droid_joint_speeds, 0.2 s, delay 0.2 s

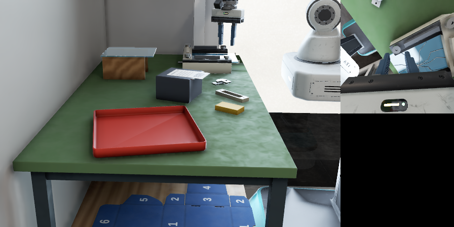R joints 10 7 138 0 35 100, 383 -55 118, -1 0 -100, 94 -34 -1, 34. Torso joints 484. Base. Camera 428 1509 402, 10 -93 -34, -99 -11 0

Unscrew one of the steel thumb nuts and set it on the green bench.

[0.03, 0.09, 0.03, 0.04, -0.12, 1.23, 0.69, 0.000, 0.000, 0.000, 0.00]
